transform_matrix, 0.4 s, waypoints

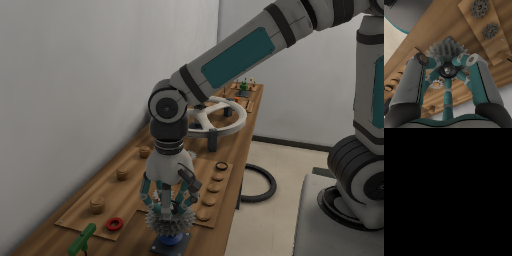R 438 165 115, 0 0 -100, 100 4 0, 40, tips 0 -27 146, 26 -9 146, 16 23 146, -16 23 146, -26 -9 146. Camera 200 604 553, 35 -83 -44, -91 -40 2
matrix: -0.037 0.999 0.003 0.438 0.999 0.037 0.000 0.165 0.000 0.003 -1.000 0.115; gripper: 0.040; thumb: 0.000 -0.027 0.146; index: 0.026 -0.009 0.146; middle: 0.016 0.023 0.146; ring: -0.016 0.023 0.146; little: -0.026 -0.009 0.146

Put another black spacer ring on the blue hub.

matrix: -0.035 0.999 0.014 0.438 0.999 0.035 0.005 0.164 0.005 0.014 -1.000 0.114; gripper: 0.025; thumb: 0.000 -0.025 0.145; index: 0.023 -0.007 0.145; middle: 0.014 0.019 0.145; ring: -0.014 0.019 0.145; little: -0.022 -0.007 0.145
